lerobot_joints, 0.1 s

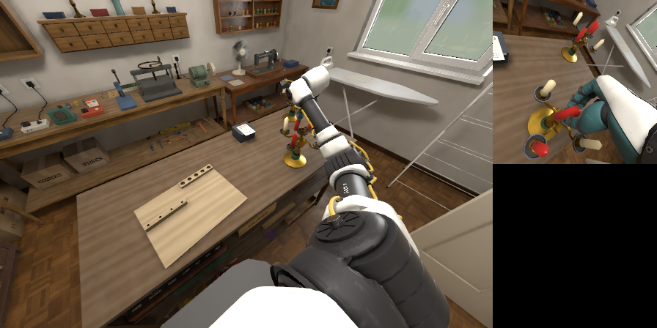R joints 32 58 80 29 -88 38, 452 -669 297, 0 0 -100, 59 -81 0, 13, tips 13 31 126, 22 59 126, 5 58 125, -10 40 66, -21 39 59. Torso joints 442. Base. Head -37 46. Camera 55 -56 696, 55 -42 -72, -61 -79 0
{"j1.pos": 32.2, "j2.pos": 58.4, "j3.pos": 79.6, "j4.pos": 28.7, "j5.pos": -88.0, "j6.pos": 38.3, "grip.pos": 13, "thumb_x.pos": 12.6, "thumb_y.pos": 31.1, "thumb_z.pos": 125.5, "index_x.pos": 22.2, "index_y.pos": 58.9, "index_z.pos": 125.8, "middle_x.pos": 4.6, "middle_y.pos": 58.5, "middle_z.pos": 125.5, "ring_x.pos": -9.8, "ring_y.pos": 40.0, "ring_z.pos": 66.0, "little_x.pos": -20.9, "little_y.pos": 39.3, "little_z.pos": 59.4, "t1.pos": 442.1, "forward.pos": 0.0, "left.pos": 0.0, "turn_left.pos": 0.0, "pan.pos": -37.4, "tilt.pos": 45.8}

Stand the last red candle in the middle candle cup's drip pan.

{"j1.pos": 36.8, "j2.pos": 58.0, "j3.pos": 72.0, "j4.pos": 24.4, "j5.pos": -87.4, "j6.pos": 37.4, "grip.pos": 0, "thumb_x.pos": 17.4, "thumb_y.pos": 51.6, "thumb_z.pos": 119.0, "index_x.pos": 20.2, "index_y.pos": 43.2, "index_z.pos": 119.0, "middle_x.pos": 4.8, "middle_y.pos": 54.9, "middle_z.pos": 124.0, "ring_x.pos": -9.9, "ring_y.pos": 40.0, "ring_z.pos": 66.1, "little_x.pos": -21.2, "little_y.pos": 39.5, "little_z.pos": 58.7, "t1.pos": 442.1, "forward.pos": -0.1, "left.pos": 0.1, "turn_left.pos": 0.0, "pan.pos": -37.3, "tilt.pos": 45.8}
